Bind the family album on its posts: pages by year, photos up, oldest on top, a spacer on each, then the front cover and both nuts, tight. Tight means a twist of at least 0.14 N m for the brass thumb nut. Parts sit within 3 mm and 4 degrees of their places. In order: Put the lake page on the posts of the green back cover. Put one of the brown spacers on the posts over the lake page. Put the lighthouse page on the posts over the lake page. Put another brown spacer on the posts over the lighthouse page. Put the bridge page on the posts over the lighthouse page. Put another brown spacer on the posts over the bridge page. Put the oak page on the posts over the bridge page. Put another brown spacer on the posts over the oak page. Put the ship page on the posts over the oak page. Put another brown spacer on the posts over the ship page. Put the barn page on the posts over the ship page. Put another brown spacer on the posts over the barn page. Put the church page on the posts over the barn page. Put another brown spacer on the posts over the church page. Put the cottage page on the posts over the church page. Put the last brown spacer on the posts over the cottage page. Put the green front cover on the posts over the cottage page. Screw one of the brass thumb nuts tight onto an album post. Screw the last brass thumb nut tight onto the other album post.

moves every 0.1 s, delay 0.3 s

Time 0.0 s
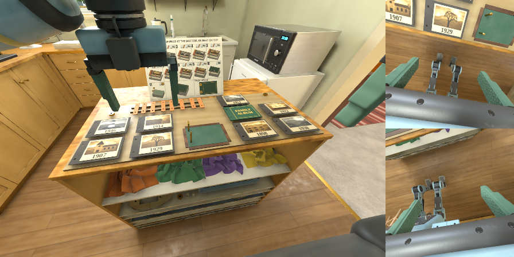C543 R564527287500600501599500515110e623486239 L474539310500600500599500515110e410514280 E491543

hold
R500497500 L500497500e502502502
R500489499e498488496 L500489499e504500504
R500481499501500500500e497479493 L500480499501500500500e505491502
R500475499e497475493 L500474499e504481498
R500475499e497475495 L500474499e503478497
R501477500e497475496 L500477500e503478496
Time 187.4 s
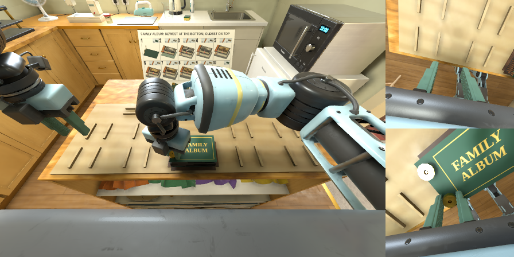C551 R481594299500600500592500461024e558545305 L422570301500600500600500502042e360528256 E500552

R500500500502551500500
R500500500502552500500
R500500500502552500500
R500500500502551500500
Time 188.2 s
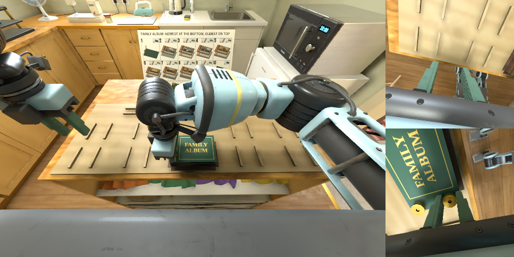C551 R481594298500600499474500403024e558546305 L422570301500600500600500502042e360528256 E500552

R500500500501546500490
R500500501501536500500
R500500501501530499500
R500500501501528499500
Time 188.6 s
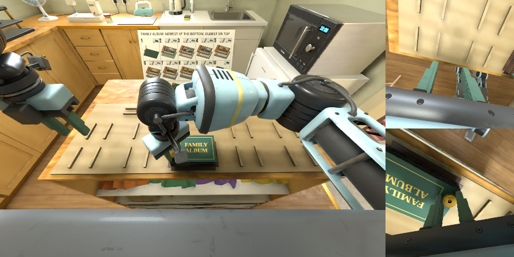C551 R481594298499600499411499454024e558546305 L422570301500600500600500502042e361528256 E500552

R500500500501528500500
R500500500501528500500
R500500500501523499500
R500500500500497500500
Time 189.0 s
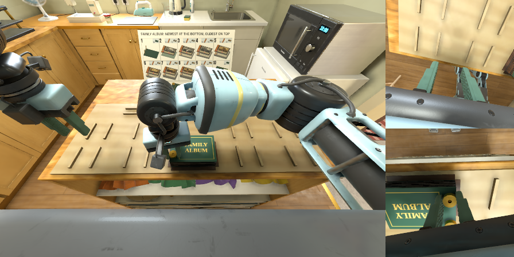C551 R481594298499600499400499490024e558547305 L422570301500600500600500502042e360528256 E500552

hold
hold
hold
hold
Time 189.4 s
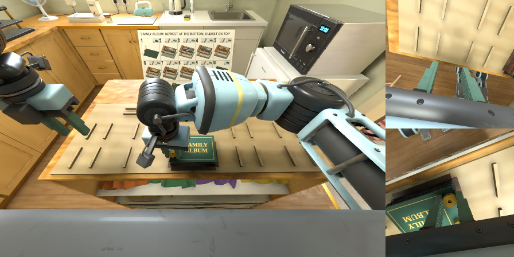C551 R481594298499600500400499504023e558547305 L422570301500600500600500502042e360528256 E500552

R500500500500505500500
R500500500500510500500
R500500500500509500500
hold
hold
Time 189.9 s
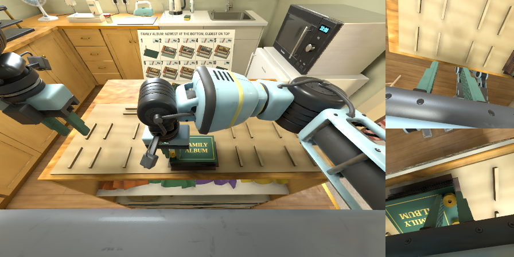C551 R481594298499600500400499507023e558547305 L422570301500600500600500502042e360528256 E500552

R500500500500502500519
hold
hold
hold
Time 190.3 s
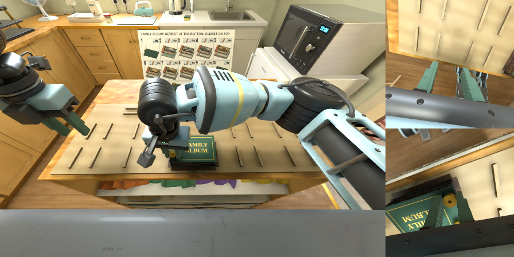C551 R481594298499600500401499512024e558547305 L422570301500600500600500502042e360528256 E500552

hold
hold
R502490500
R506481501
R516481501
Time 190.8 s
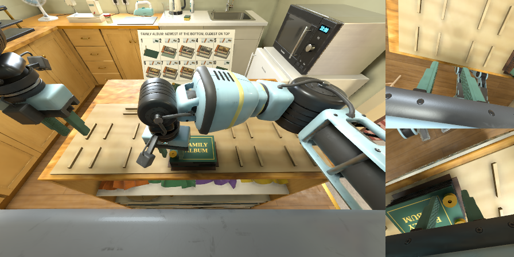C551 R481594298499600500401499513043e558547305 L422570301500600500600500502042e360528256 E500552

R527487501
R540493502
R548496503
R551495503
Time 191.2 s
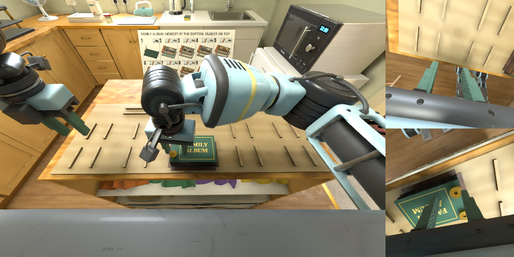C551 R489586299499600500401499513043e565544305 L422570301500600500600500502042e361528256 E500552

R550491502e549488488
R549485502e549479484
R548480502499500500500e545483481
R547476503e545486478
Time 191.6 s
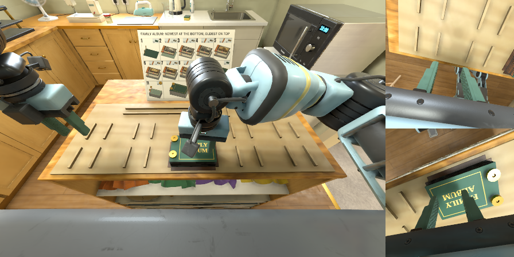C551 R511583300498600500401498513043e586542301 L422570301500600500600500502042e360528256 E500552

R546475503
R538477502
R528483501e521491484
R515491501e512491490
